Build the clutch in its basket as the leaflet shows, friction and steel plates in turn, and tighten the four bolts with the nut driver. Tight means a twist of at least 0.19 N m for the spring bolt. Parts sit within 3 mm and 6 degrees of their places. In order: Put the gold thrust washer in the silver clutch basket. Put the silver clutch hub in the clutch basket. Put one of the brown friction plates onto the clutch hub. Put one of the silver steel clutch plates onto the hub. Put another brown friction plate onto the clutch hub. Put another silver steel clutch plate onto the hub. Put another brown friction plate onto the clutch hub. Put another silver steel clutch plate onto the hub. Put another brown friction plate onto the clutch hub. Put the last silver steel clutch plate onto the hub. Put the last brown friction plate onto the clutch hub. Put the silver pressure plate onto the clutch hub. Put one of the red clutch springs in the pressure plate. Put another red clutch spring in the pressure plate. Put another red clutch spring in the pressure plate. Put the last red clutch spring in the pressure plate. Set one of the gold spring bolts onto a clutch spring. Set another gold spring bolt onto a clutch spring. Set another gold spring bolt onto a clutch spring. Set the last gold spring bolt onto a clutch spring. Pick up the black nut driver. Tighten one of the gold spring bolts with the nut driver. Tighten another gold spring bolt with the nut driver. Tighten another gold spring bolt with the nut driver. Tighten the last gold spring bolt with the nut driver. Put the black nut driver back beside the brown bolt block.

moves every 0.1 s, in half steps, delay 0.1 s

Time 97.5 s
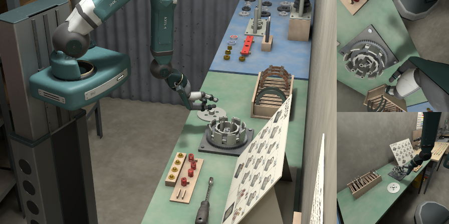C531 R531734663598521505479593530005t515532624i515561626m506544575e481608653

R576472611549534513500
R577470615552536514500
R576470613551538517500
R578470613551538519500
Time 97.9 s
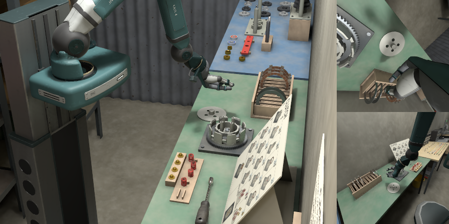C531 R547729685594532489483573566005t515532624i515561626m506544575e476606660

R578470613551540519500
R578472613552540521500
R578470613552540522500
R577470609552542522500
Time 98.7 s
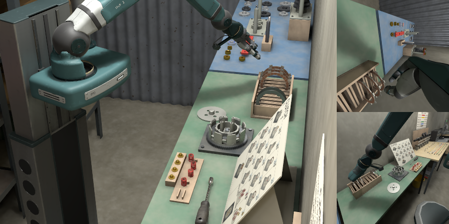C531 R578719728566572478520512597005t515532624i515561626m506544575e481620672

R546524524516514506500
R543542504506508500500
R536544494502504499500
R527536492
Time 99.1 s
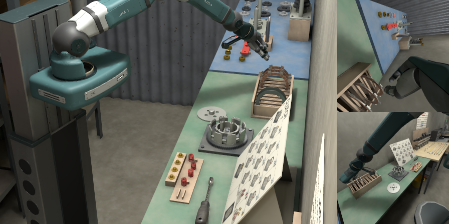C531 R587724732560577479529504596005t515532624i515561626m506544575e486633675

R513520494
hold
hold
hold
R502500499500500500500
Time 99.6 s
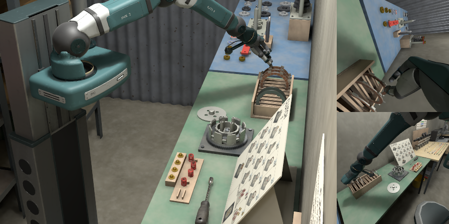C531 R590728731561577478529504595005t515532624i515561626m506544575e488639675

hold
hold
R507508496
R513520494500502500500
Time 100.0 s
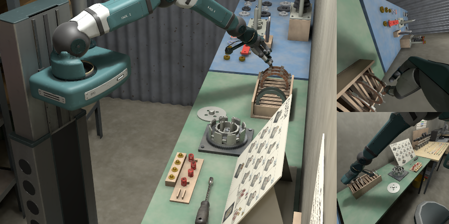C531 R590728731561577478530504595005t515532624i515561626m506544575e488639675

R517524493
R515522496500502500500
R510512497
hold
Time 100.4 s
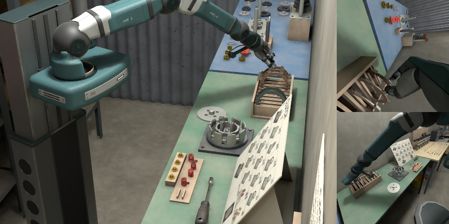C531 R593733730560577477531504595005t515532624i515561626m506544575e490645675

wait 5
R498500501
hold
hold
hold
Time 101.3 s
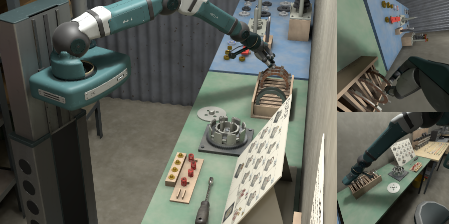C531 R594733730560577477531504595005t515532624i515561626m506544575e490645675

Rt500504500i500494500
hold
Ri501494500
Rt500503500i501494499
Rt500503500
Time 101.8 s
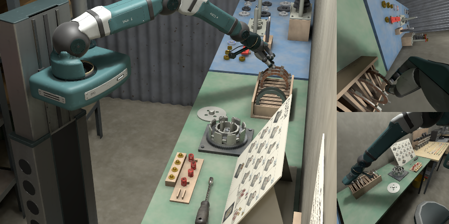C531 R594733730560577477531504595000t515536624i516554626m506544575e490645675

Rt500503500
Rt500501499
R500498500t501505498i501494498m500500498
R500496500t501509497i502490496m500500497
R500492500m500500497
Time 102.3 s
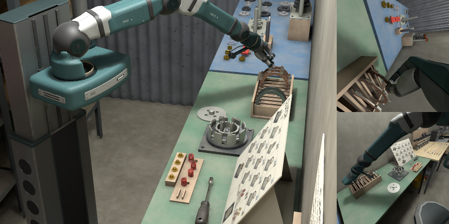C531 R594733730560577477531504595000t515538624i517552625m506544573e490645675

R500482500t501509497m500500497
R500466500m500500497
R498446499m500500497
R494430500m500500497
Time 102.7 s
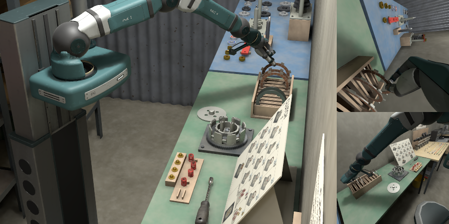C531 R594726730560577477531504595000t515538624i517552625m506544569e489640675

R478422504500498500500
R455426511500496500500m500500497
R438432516500494500500
R426442519500492500500i501491497m500500497
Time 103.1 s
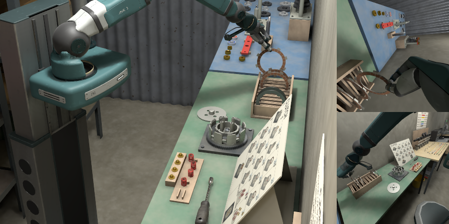C531 R585711732561576479528503596000t515539623i517552625m506544566e483625674

R424458511496488499500
R429474493489484497500
R436494466477478492500m500501498
R443512437467472487500
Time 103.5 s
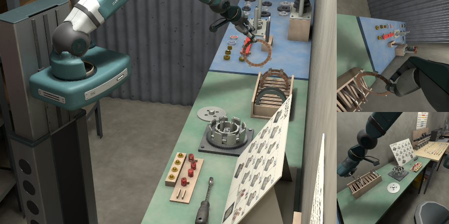C531 R572704733565574481519508598000t515539623i517552625m506544564e476614673

R442526413456464484500
R434532394446458480500
R429536383442454479500
R429536377443454481500
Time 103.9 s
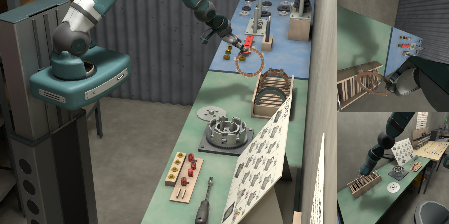C531 R560709714580557480496538592000t515539623i517552625m506545562e470604667

R431536374443454481500
R431536374443454483500
R430536372444454485500
R432536372444456487500
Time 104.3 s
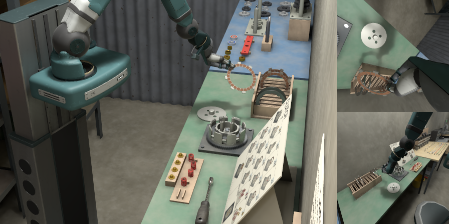C531 R545716690592538490477572565000t515539623i517552625m506545562e466597659

R438538370447460488500
R442542369451464487500
R450546377458472485500
R462548390466482483500
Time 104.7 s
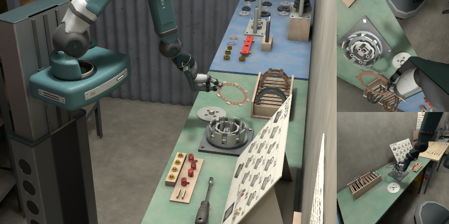C531 R533723665596527505473592528000t515539623i517552625m506545562e468595651

R476542409474490482500
R485532432484496486500
R492520457489498491500
R496510478
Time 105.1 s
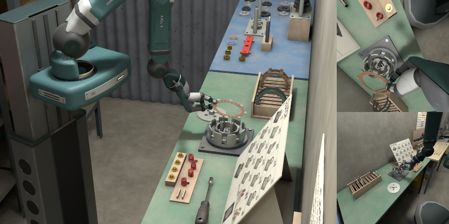C531 R528730650598517509482598511000t515539623i517552625m506545562e478603646

hold
R499500496500502500500
hold
hold
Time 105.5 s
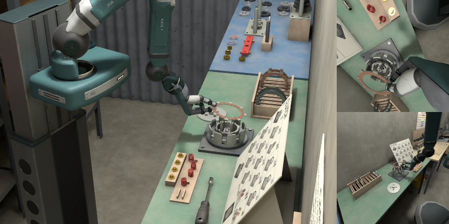C531 R528731648598516508483598510000t515539623i517552625m506545562e480605644

hold
R501508498498500509500
R503518497497500518500
R505524496496502522500
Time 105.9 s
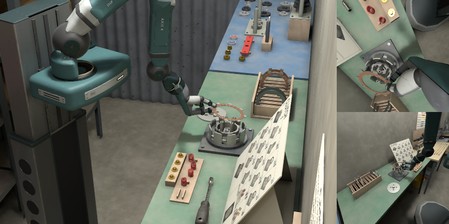C531 R528732648598520508479597509000t515539623i517552625m506545562e480605644

R505524496496502522500
R503522497498500515500t502508497
R502520499
R500522500501500502500
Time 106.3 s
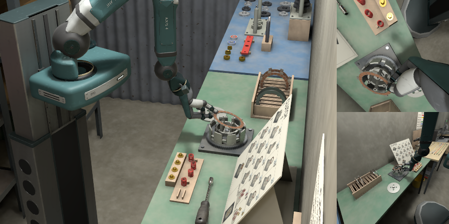C531 R529738647594533507467594507000t515538623i517551625m506545562e481606644

R501520502
R501516504
R502512506500498500500
hold
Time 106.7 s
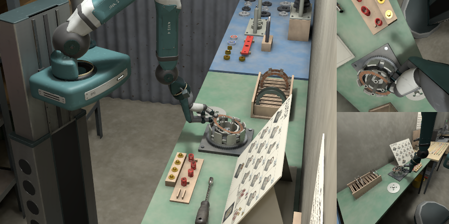C531 R529742648594533507467594507000t516538623i517551625m506545562e484609645

hold
hold
Rt501504499i501495498
Rt500501500i500499500
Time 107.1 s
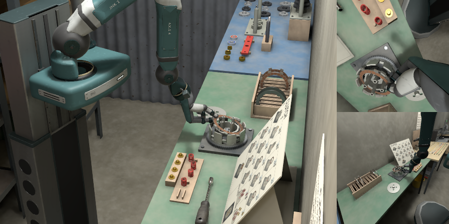C531 R529742648594533508467594507000t516538623i517551625m506545562e484609645

Rt500498500i500502500
Rt500496500i500504500
Rt500496500i500504500
hold
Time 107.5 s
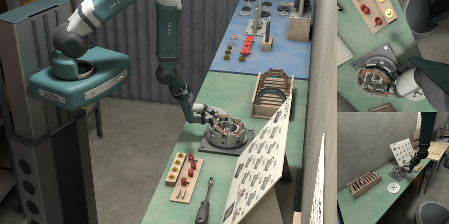C531 R529742648594533508467594507000t516535624i517554625m506545562e484609645

Rt500501500
hold
hold
hold
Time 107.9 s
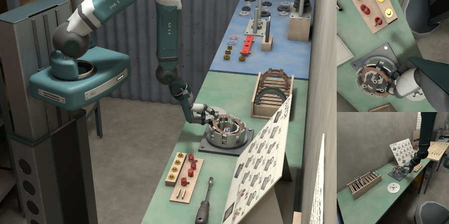C531 R529742648594533508467594507001t516535624i517557626m506545562e484609645

hold
hold
hold
hold
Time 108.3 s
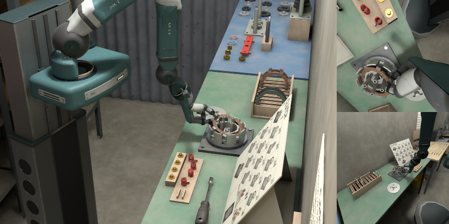C531 R529742648594533508467594507001t516535624i517557626m506545562e484609645

R496498501
R489496505500498500500
R479494508500496500500
R474492510500496500500
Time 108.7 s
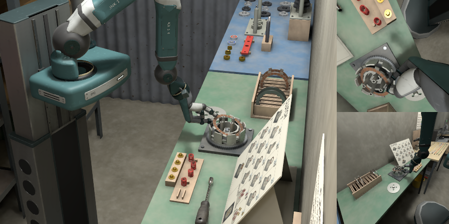C531 R528741649594533508467594506001t516535624i517557626m506545562e483609645

R474484512500496500500
R480476510500496500500t500499500i499504499m500499504
R485478506
R493488504t500498501i499504500m500499508
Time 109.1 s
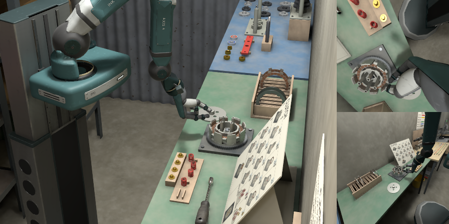C531 R522737651594533511466594505002t516535624i516559625m506544565e479604646

Rm500500505
Rm500500503
Rm500500502
Rm500500502
Rm500500502
R507496504504504501500m500500502
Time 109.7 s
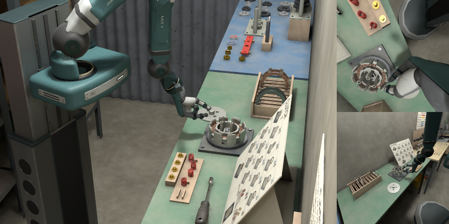C531 R522737651594533511466594505004t515533625i516561626m506544571e479604646

R518492513511512501500m500500502
R535486527520524505500m500500502
R551480541529536506500
R565474554538546508500
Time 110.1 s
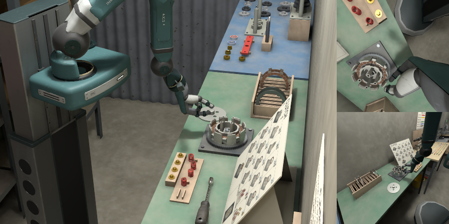C531 R526736654594534505466593516004t515533625i516561625m506544574e477603648

R576470561545554510500
R584466567547560511500
R586464569549562513500
R584464567549564513500
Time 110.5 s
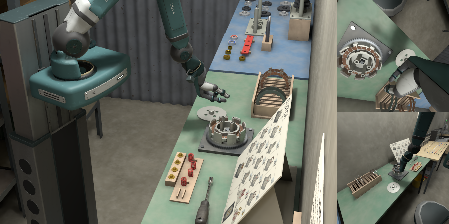C531 R541730665589543482473579554004t515533625i516561625m506544574e474601652

R584466567548564513500
R583466566548564513500
R583466564548564513500
R577466559546562514500
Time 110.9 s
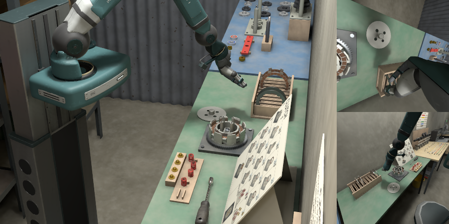C531 R559723677569561462499553585004t515533625i516561625m506544574e476603655

R572468554541558513500
R565478546536550510500
R556494534529538508500
R545516520518526505500
